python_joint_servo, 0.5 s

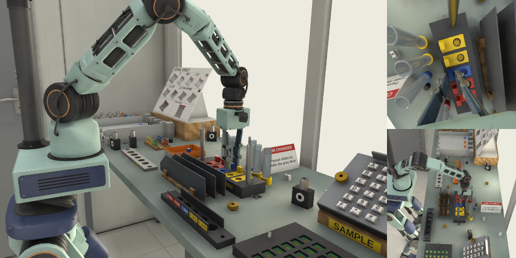R joints 45 43 51 105 -42 53 -69, 508 -60 58, 0 0 -100, -100 -8 0, 22. Torso joints 355. Base. Camera -27 -887 383, 42 88 -21, 90 -43 0
arm.servo_j([0.792, 0.747, 0.898, 1.841, -0.732, 0.920, -1.202])
arm.gripper.move(0.022)
torso.move(0.355)
base.move(0.000, 0.000, 0.000)

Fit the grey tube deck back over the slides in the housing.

arm.servo_j([0.813, 0.711, 0.929, 1.830, -0.694, 0.959, -1.228])
